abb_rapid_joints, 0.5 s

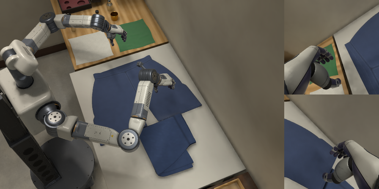R joints 82 53 -68 95 -118 79 -137, 639 -290 186, -1 0 -100, 100 -5 -1, 59, tips 15 11 125, 21 84 126, 4 85 125, -12 86 122, -27 88 109. L joints 84 36 -71 95 58 -82 49, 640 135 184, -1 0 -100, -99 11 1, 60, tips 15 -10 125, 21 -84 126, 4 -86 125, -12 -86 122, -27 -88 109. Torso joints 618. Base. Camera -3 -1012 1559, 32 45 -83, 80 -59 -1
T_ROB_R: MoveAbsJ [82.2,52.8,-68.1,94.9,-118.4,78.8,-137.3], vmax, fine, tool0;
T_ROB_R: g_MoveTo 59.1;
T_ROB_R: Set_thumb [15.2,10.6,124.5];
T_ROB_R: Set_index [21.0,84.5,125.6];
T_ROB_R: Set_middle [4.1,85.0,125.4];
T_ROB_R: Set_ring [-12.4,86.5,121.7];
T_ROB_R: Set_little [-27.4,88.1,109.5];
T_ROB_L: MoveAbsJ [84.0,36.0,-71.0,94.6,58.2,-81.8,49.0], vmax, fine, tool0;
T_ROB_L: g_MoveTo 60.0;
T_ROB_L: Set_thumb [15.4,-10.1,124.6];
T_ROB_L: Set_index [20.9,-84.5,125.6];
T_ROB_L: Set_middle [4.1,-85.8,125.3];
T_ROB_L: Set_ring [-12.4,-85.9,121.7];
T_ROB_L: Set_little [-27.3,-87.6,109.3];
Set_torso [617.8];
Set_base [0.0,0.0,0.0];

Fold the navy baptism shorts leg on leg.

T_ROB_R: MoveAbsJ [77.9,46.3,-70.0,73.4,-120.3,66.3,-147.1], vmax, fine, tool0;
T_ROB_R: g_MoveTo 62.0;
T_ROB_R: Set_thumb [15.3,8.1,124.4];
T_ROB_R: Set_index [20.9,85.4,125.5];
T_ROB_R: Set_middle [4.0,85.2,125.4];
T_ROB_R: Set_ring [-12.4,86.3,121.7];
T_ROB_R: Set_little [-27.3,87.7,109.3];
T_ROB_L: MoveAbsJ [80.2,24.2,-74.4,74.6,54.9,-69.8,40.3], vmax, fine, tool0;
T_ROB_L: g_MoveTo 62.8;
T_ROB_L: Set_thumb [15.4,-7.9,124.4];
T_ROB_L: Set_index [20.9,-85.4,125.5];
T_ROB_L: Set_middle [4.1,-86.1,125.4];
T_ROB_L: Set_ring [-12.4,-85.7,121.7];
Set_base [0.0,-0.1,0.0];
